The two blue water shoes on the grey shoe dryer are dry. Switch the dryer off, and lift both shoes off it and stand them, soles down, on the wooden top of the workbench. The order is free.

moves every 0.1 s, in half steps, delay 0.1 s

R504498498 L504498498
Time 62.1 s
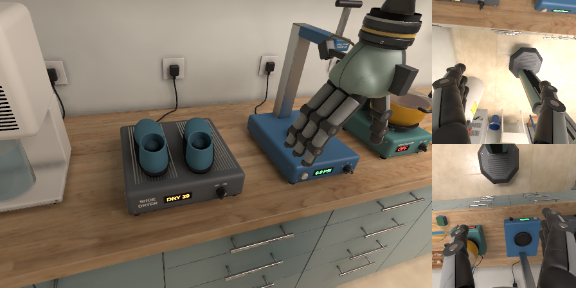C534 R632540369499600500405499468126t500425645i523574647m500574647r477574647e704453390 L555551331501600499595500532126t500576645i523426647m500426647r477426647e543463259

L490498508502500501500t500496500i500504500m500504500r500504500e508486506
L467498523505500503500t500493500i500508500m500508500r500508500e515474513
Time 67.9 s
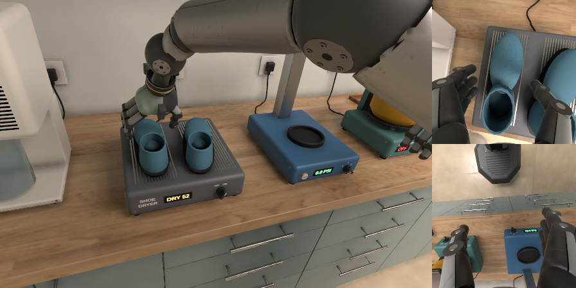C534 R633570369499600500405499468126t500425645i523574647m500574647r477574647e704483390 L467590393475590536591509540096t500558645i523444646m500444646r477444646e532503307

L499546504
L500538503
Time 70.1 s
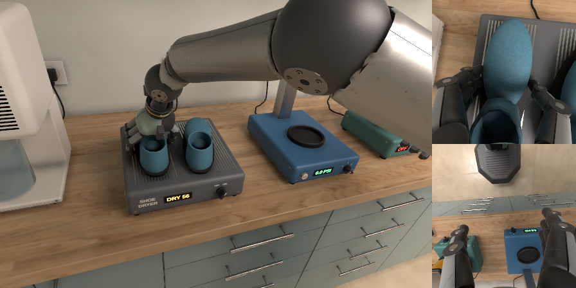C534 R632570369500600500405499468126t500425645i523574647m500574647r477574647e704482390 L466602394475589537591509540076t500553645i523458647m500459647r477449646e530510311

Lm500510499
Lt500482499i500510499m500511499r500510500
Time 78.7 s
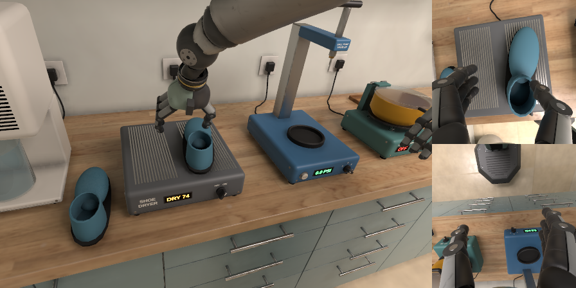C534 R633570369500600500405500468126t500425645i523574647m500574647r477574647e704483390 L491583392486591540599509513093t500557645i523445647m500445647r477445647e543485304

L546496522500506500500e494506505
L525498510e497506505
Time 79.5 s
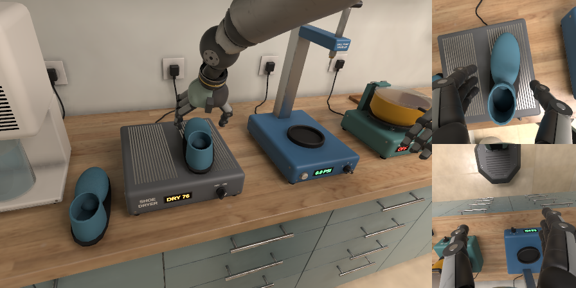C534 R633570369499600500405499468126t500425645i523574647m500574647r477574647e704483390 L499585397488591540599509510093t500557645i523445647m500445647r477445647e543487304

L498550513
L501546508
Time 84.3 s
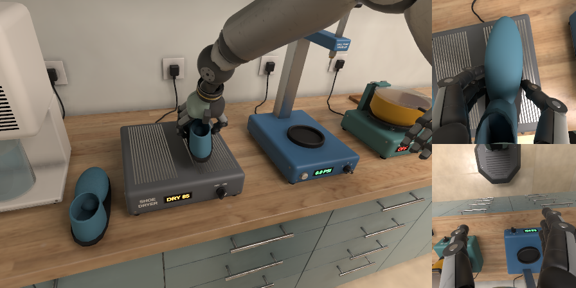C534 R633570369499600500405499468126t500425645i523574647m500574647r477574647e704483390 L498593400488591540599509510058t500541645i523461646m500465646r477459646e540491310

hold
hold
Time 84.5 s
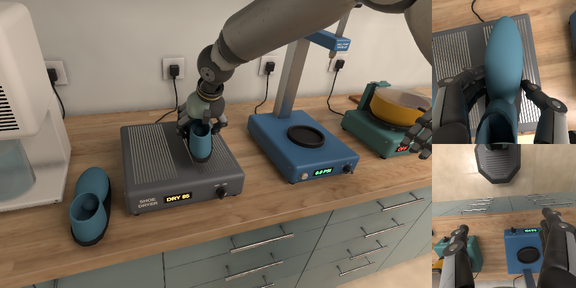C534 R632570369500600500405499468126t500425645i523574647m500574647r477574647e704483390 L498593400488591540599509510057t500541645i523461646m500465646r477459646e540491310

hold
L529496496500496500500e496502495
L558494494500492500500e494500484
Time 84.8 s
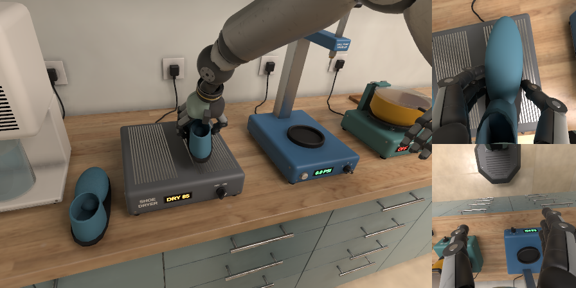C534 R632570369500600500405500468126t500425645i523574647m500574647r477574647e704483390 L498593400488591540599509510057t500540645i523461646m500465646r477459646e540491310

L583494492500488500500t500484498i500512499m500510499r500508500e498494482
L599494491500486500500e497498483
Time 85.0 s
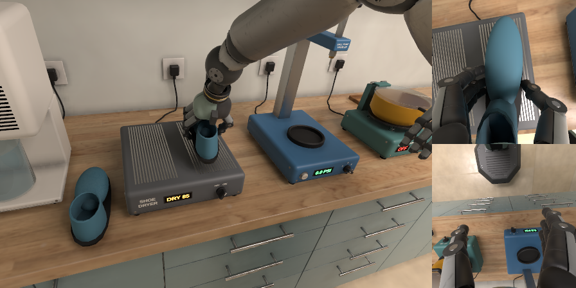C534 R632570369500600500405500468126t500425645i523574647m500574647r477574647e704482390 L504593400487591540599509513056t500540645i523461647m500466646r477459646e540491307

L605494490500486500500e495506487
L607496490501484498500e497504498
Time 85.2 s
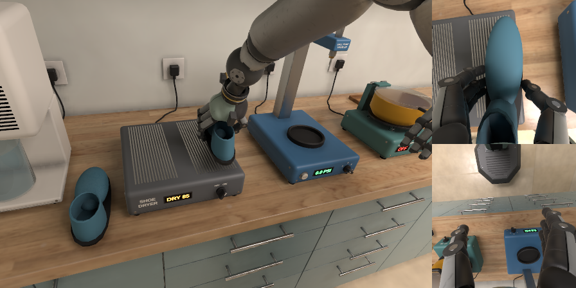C534 R633570369500600500405499468126t500425645i523574647m500574647r477574647e704482390 L514593399484591539598509518056t500540645i523462647m500467646r477460646e540490305

L605500490500484497500e498504510
L599510491498486499500e500506524
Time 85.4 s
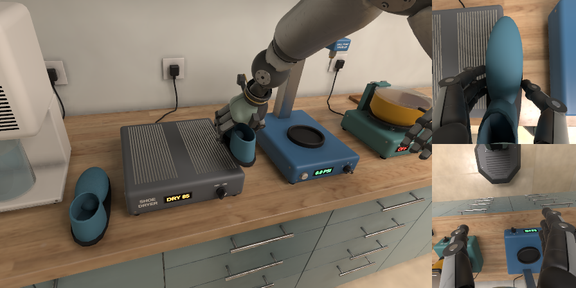C534 R633570369499600500405499468126t500425645i523574647m500574647r477574647e704482390 L525593398482591538597509524055t500540645i523462647m500467647r477461647e539490304

L578540493500490500500e492526536
L552570495500494500500e482544543
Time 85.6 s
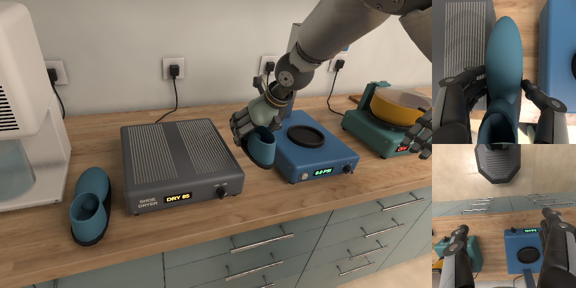C534 R632570369500600500405500468126t500425645i523574647m500574647r477574647e703482390 L536594397481591537595508529055t500540645i523462647m500467647r477461647e539491306

L527592497e480552547
L508594499
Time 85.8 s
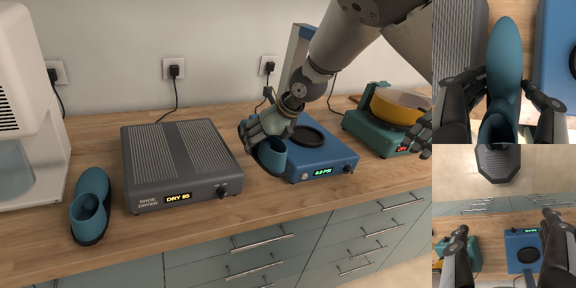C534 R633570369499600500405499468126t500425645i523574647m500574647r477574647e703483390 L542601397479591536594509532055t500540645i523462647m500467647r477461647e537495310

L502578497
L502556497
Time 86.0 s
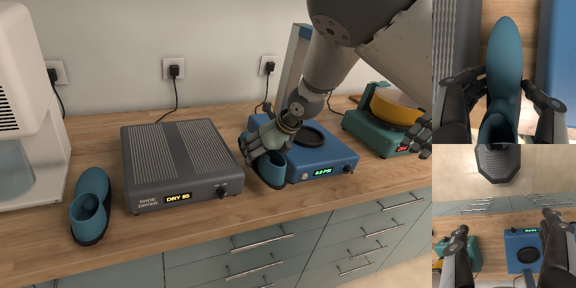C534 R632570369500600500405500468126t500425645i523574647m500574647r477574647e703482390 L542612397479591536594509532055t500540645i523462647m500468647r477461647e536501315

L504540498
L504528498t500488498i500508499m500506499r500504499
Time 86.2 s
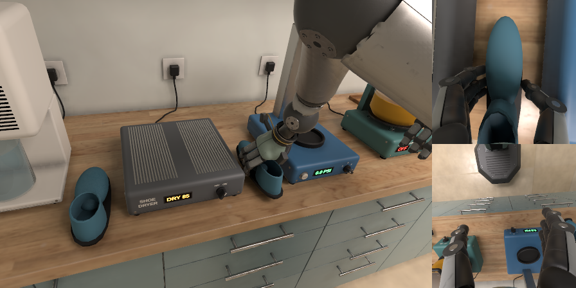C534 R632570369500600500405500468126t500425645i523574647m500574647r477574647e703482390 L542619397480591536594508532055t500540645i523462647m500468647r477461647e535504318

L503516500t500496500i500503500m500502500r500501500
Lt500501500i500499500m500499500r500499500
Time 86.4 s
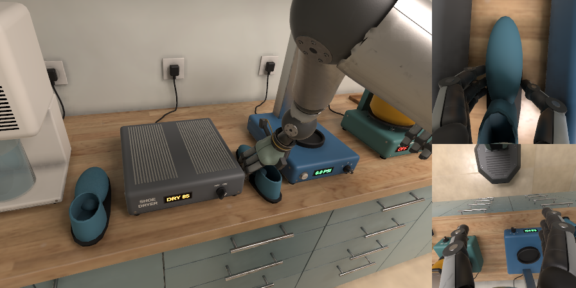C534 R633570369499600500405499468126t500425645i523574647m500574647r477574647e704482390 L543623397480591536594508532055t500540645i523462647m500468647r477461647e535506320

hold
Li500499500m500499500r500499500
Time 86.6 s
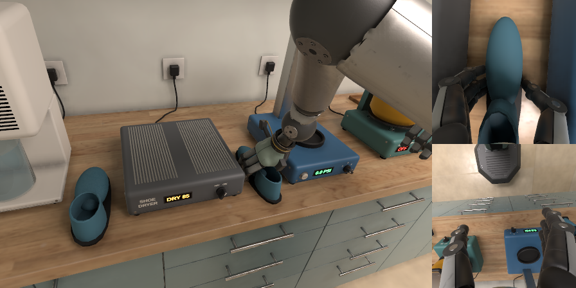C534 R633570369499600500405499468126t500425645i523574647m500574647r477574647e704482390 L543623397479591536594509532056t500541645i523461647m500467646r477460647e535506320

Lt500501500i500499500m500499500r500499500
Lt500502500i500497500m500496500r500497500
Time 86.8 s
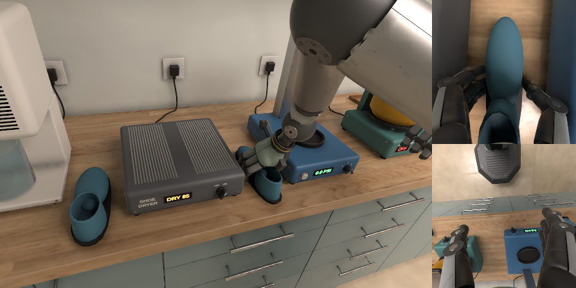C534 R633570369499600500405499468126t500425645i523574647m500574647r477574647e703483390 L542623397479591536594509532058t500543645i523460647m500466646r477459647e535506320

Lt500506500i500493500m500490500r500493500
L502500497t500510500i500490500m500482500r500489500
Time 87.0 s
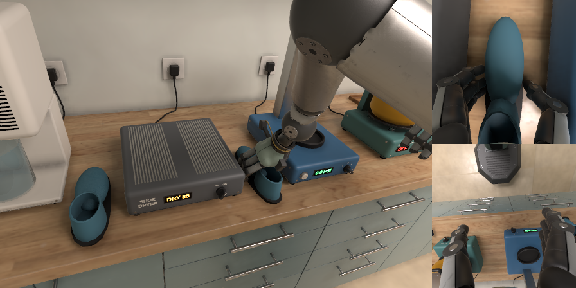C534 R633570369499600500405499468126t500425645i523574647m500574647r477574647e703483390 L543623397479591536594509532061t500544645i523459647m500465646r477458647e535506320

Lt500513500i500490500m500480500r500489500
Li500492500m500488500
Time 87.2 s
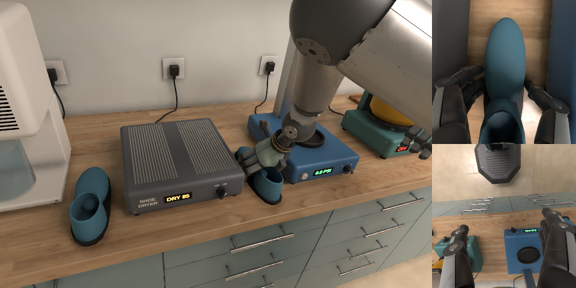C534 R633570369500600500405499468126t500425645i523574647m500574647r477574647e703483390 L543623397479591536594509532073t500548645i523454647m500457646r477453647e535506320

Lt500505500m500496500r500497500
Lt500501500
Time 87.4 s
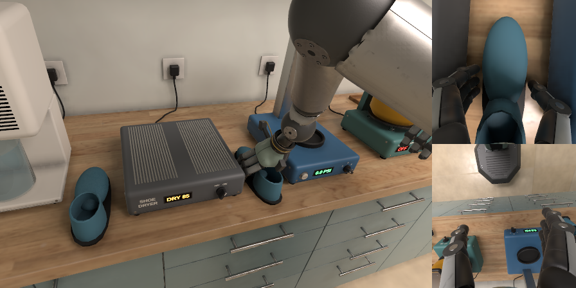C534 R632570369500600500405499468126t500425645i523574647m500574647r477574647e703483390 L542623397480591536594508532091t500555645i523449647m500446646r477447647e535506320

Lt500499500
L503498500
hold
